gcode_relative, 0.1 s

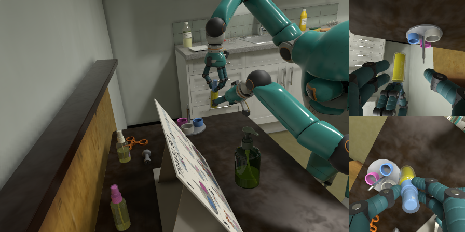R 421 -287 209, 1 -12 -99, -44 89 -11, 14, tips 0 -15 144, 12 15 145, -12 17 146. L 436 -189 173, 4 -85 -53, 100 5 0, 52, tips 0 35 146, 12 -34 146, -12 -34 147. Base. Camera 884 625 527, -27 -88 -39, -94 33 -11

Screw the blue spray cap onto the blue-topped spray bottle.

T1 G91 G1 X0.0 Y0.0 Z0.0 A0.0 B0.0 C0.0 S0.3
M100 (base) 0.4 -1.0 -0.7
